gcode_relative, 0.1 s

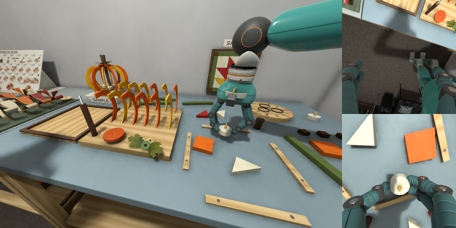R 485 -189 25, 0 0 -100, 56 83 0, 30, tips 0 -24 145, 12 23 146, -12 23 146. L 299 371 316, 0 0 -100, 0 -100 0, 126, tips 0 75 145, 12 -74 147, -12 -74 147. Base. Head -2 29. Camera 199 -4 234, 88 -4 -48, -4 -100 0

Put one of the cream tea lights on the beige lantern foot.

T1 G91 G1 X0.0 Y0.0 Z0.0 A0.0 B0.0 C0.0 S14.6
